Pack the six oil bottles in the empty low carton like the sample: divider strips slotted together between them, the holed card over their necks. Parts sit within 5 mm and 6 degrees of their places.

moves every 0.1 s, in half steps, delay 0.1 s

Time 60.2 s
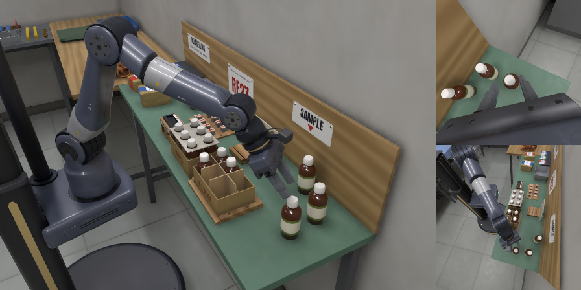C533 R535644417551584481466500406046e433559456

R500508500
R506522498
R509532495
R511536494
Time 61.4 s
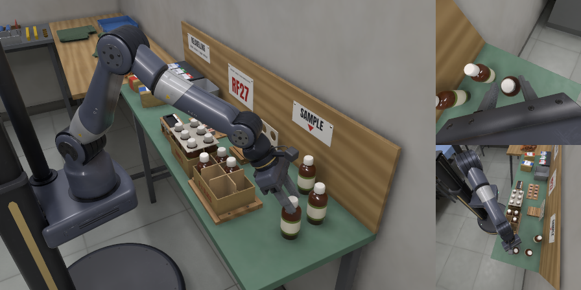C533 R539655416551584481465500406041e439563454

hold
R500498500
hold
hold
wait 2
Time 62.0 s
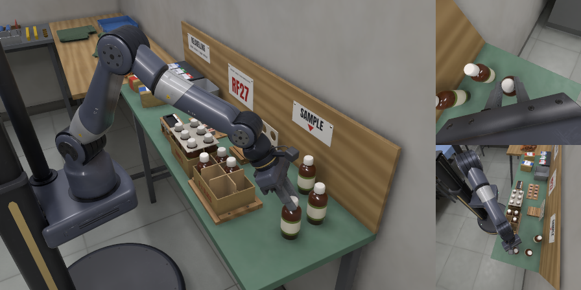C533 R539655416551584481465500406027e440563454

hold
R498498501
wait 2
R496480501
R494458502
R487432510
R475418520499498498500
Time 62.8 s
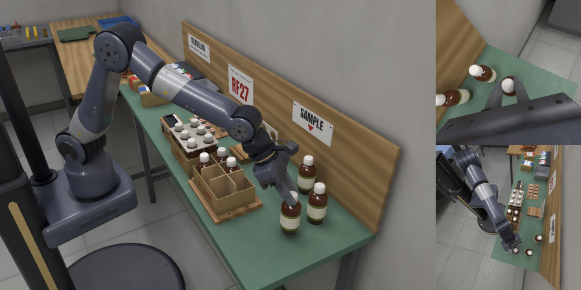C533 R538651416551584481465500406027e438562454

R459418532499496498500
R445426543500494500500
R434438551500492500500
R429450555500492500500
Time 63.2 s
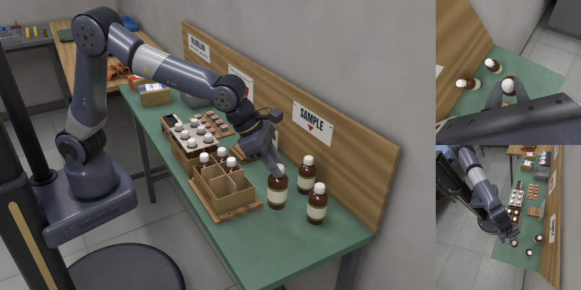C533 R528632424552584482468499405027e425554460

R426462558500492500500
R422468560501492502500
R421472561501492502500
R419476562500492500500
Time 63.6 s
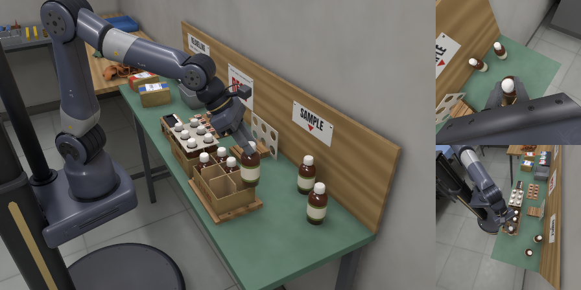C533 R512624436553584485474500403027e406547468

R419482562500490500500
R420488560500490500500
R432500553501492502500
R448512540501494502500
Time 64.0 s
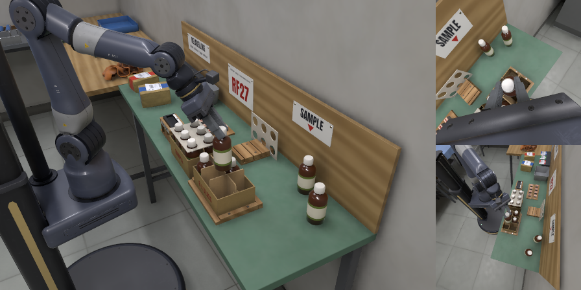C533 R494621450554584489481499402027e386546474

R472522522
R491526507
R500518500
R500506500
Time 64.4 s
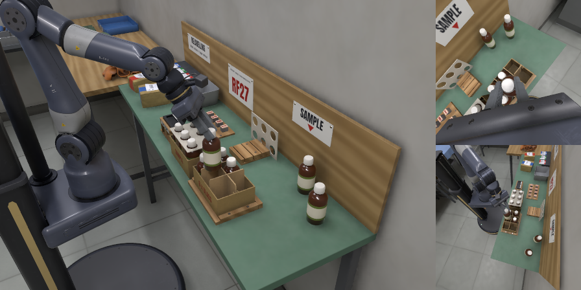C533 R489626454553584490482500402027e379546475

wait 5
R502498499
hold
hold
hold
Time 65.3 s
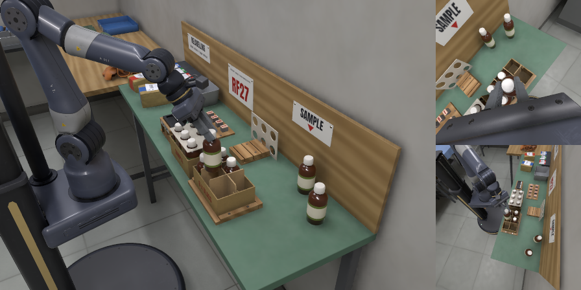C533 R489626454553584490483500402027e380546475

R499510498
R499520498499500498500
R497526500
R497528500
R500540500
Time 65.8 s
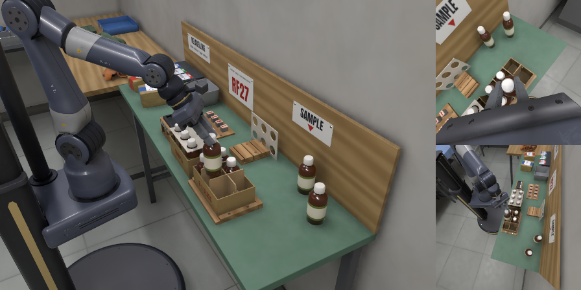C533 R489630453554584490483499402027e381546475

R500554500
R500562500
R500562500
R500556500
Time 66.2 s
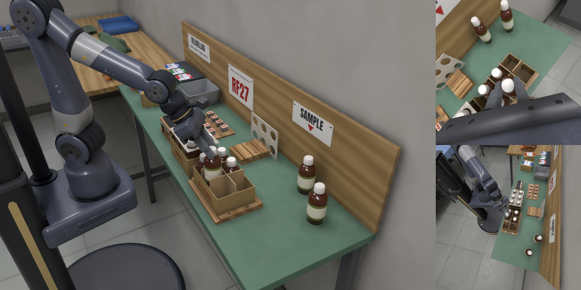C533 R489641453554583490483499402027e387546474

R497548500
R497534500
R500522500500502500515
R500510500
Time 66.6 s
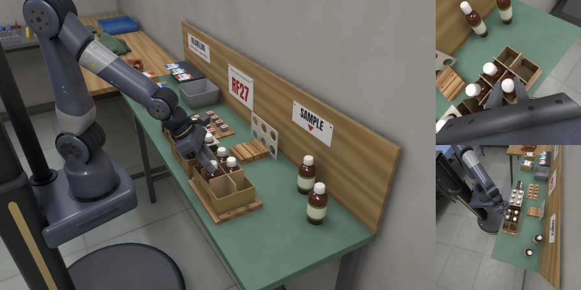C533 R489652453554584490483499402027e395546472

hold
hold
R500502500
hold
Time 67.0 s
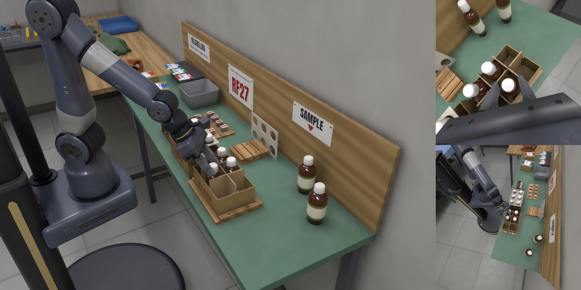C533 R489653454554583489482499402042e396546472

R500500500
hold
hold
R500480500
R503458500
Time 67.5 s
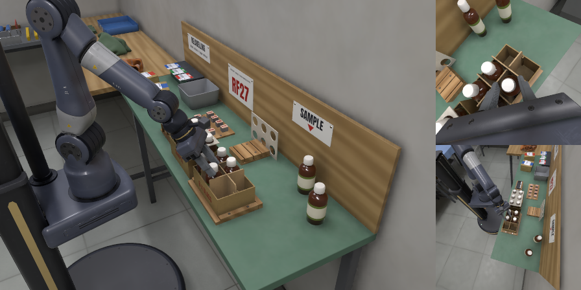C533 R489653454554584490482499402042e397546472

R518436501500498500500
R539426505
R567438509500496500500
R590460509500494500504
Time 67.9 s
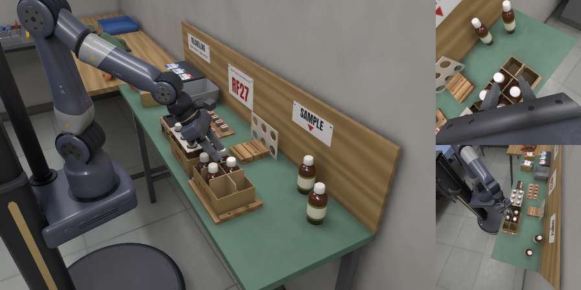C533 R495639454554583490483499401042e391546473

R603482509
R606496509502496499500
R607506511502494499500
R607510511500494497500
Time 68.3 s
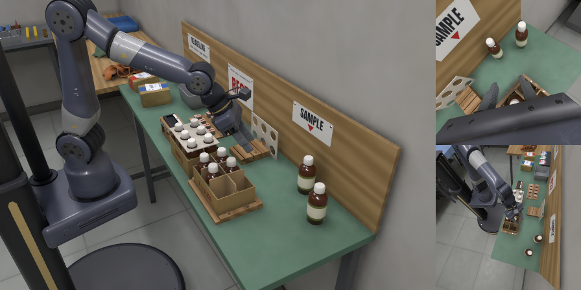C533 R517636456554584492487500401046e408548471

R607514511500494497500
R604514510500494497500
R599516510500494497500
R590518509
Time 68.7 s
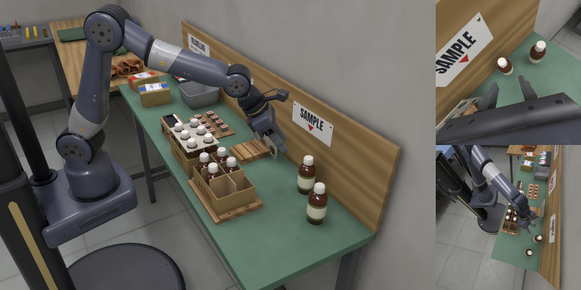C533 R541639459555583495491500400046e428555469

R566520504499498498500
R540518502
R516508501
hold
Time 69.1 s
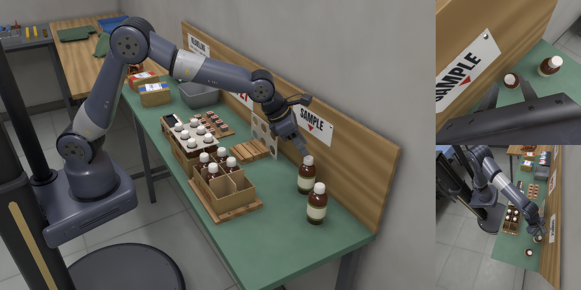C533 R554644460555583495493499400046e442563469

hold
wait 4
R497498500
hold
hold
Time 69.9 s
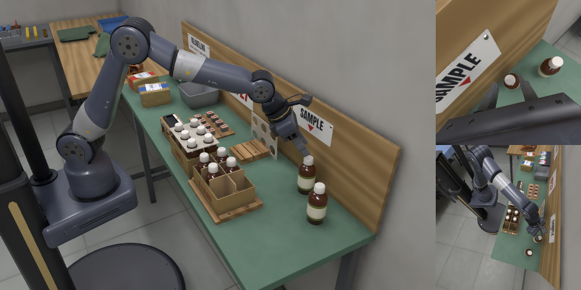C533 R554644460556583495493499400046e442563469

hold
R504514499
R509528498500498500500
R513536497
R513534497500500500500
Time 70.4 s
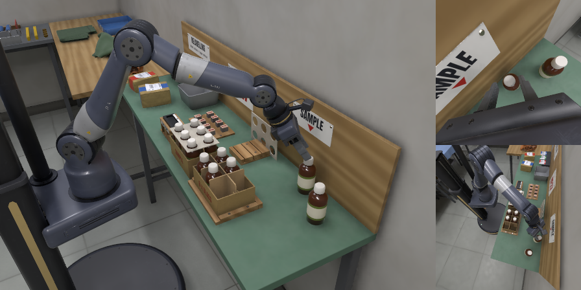C533 R555647460555583496493499400046e444564469

R510532497
R509524498
R504514499
hold
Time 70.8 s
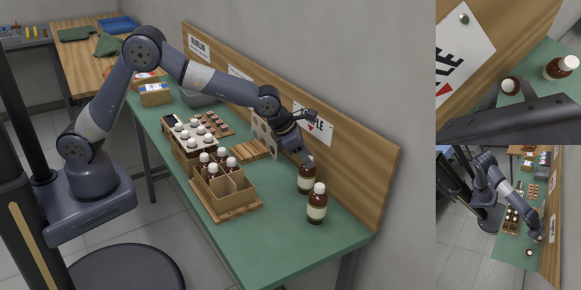C533 R558655459555583496493499400046e449568468

hold
R497498500500500500460
R498498501500500500460
R498500501500500500460
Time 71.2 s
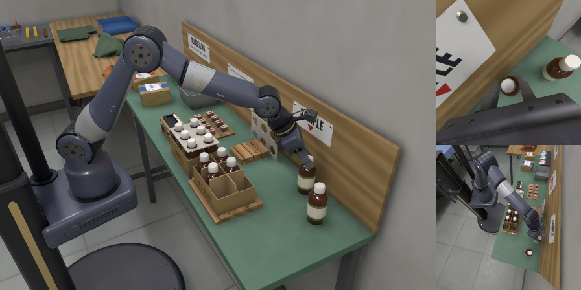C533 R558655459555583496493499400037e449568468

R500500500500500500467
R499500498
hold
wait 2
R497484500
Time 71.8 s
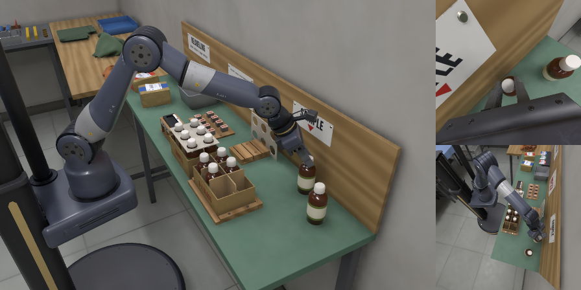C533 R558655460555583496493500400027e449568468

R492464499
R475440494499502498500
R453428488499504498500
R435432485500506500500
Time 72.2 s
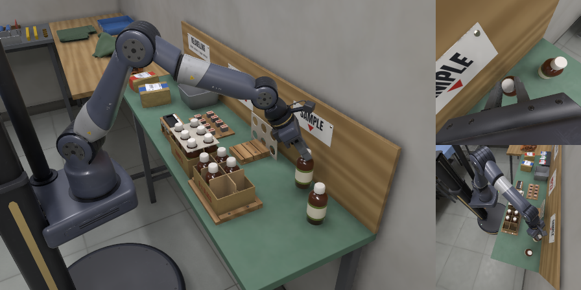C533 R554646459555583495492499400027e445565468

R423442482500506500500
R416450479500506500500
R413454479500506500500
R410460479500508500500
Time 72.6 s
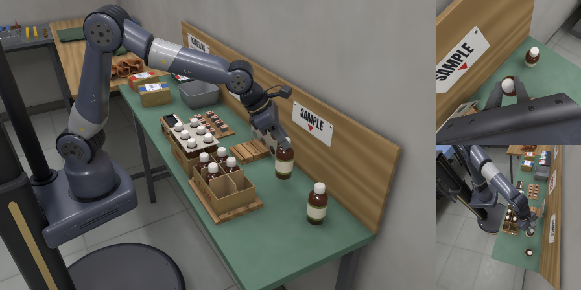C533 R537634454555583492488499401027e428555468

R408462480500508500500
R410464479500506500500
R416466479500506500500
R428474482500506500500
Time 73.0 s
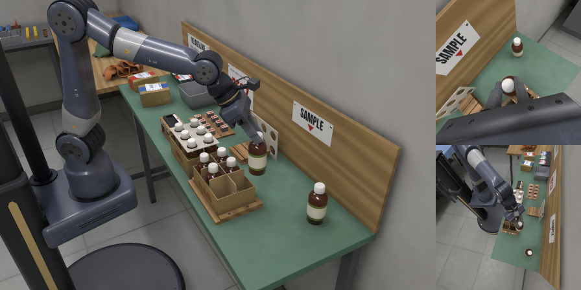C533 R518626449555583490483499402027e409548470

R447484488500506500500
R472500494
R490514497
R499512498
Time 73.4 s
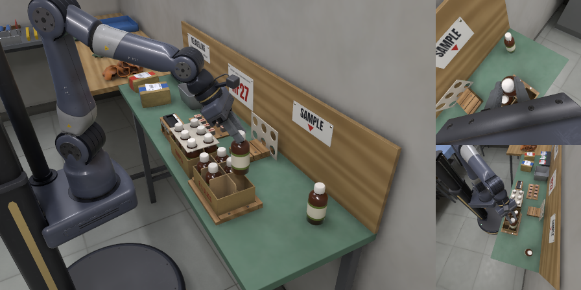C533 R508624447554583488479499402027e398546471

hold
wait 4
R501500502
hold
R500498500
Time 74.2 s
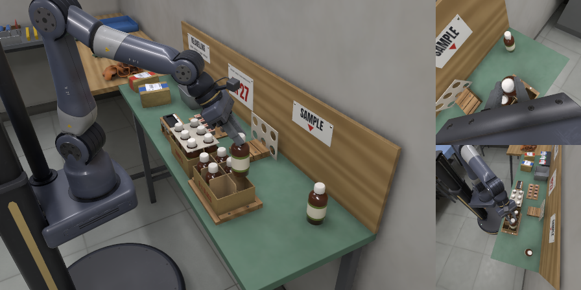C533 R508626447554583488479499402027e399546471

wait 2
R499508498
R498518497
R498524497
R497530500
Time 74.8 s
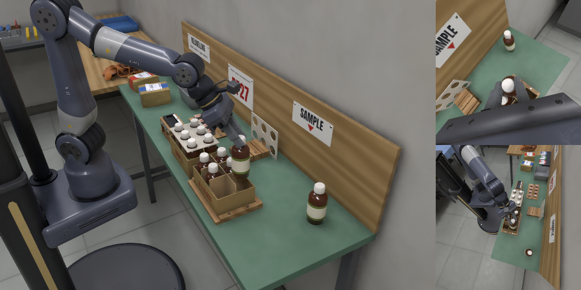C533 R508627447554583488480499402027e399546471

R498542501
R500554500
R500560500
R497562500
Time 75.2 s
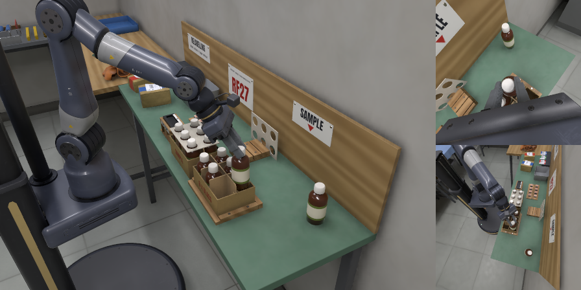C533 R508637447554583488480499402027e404547470

R497558500
R498548501
R498534501
R500522500501500502515
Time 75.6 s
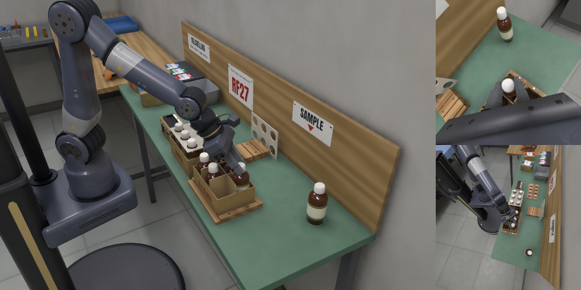C533 R508649447554583488480499402027e411548468

hold
hold
R497500500
hold
